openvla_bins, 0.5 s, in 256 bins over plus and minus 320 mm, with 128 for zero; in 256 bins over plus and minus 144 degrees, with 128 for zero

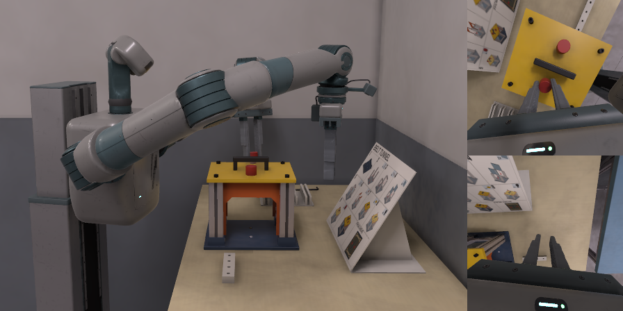R 223 41 1336, 0 98 20, -21 20 -96, 24. L 58 0 1737, 6 99 9, -87 10 -48, 31. Base. Camera 580, 0 -98 -20

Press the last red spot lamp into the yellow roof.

128 128 128 128 128 128 49 127 128 130 128 128 128 41 128 128 128
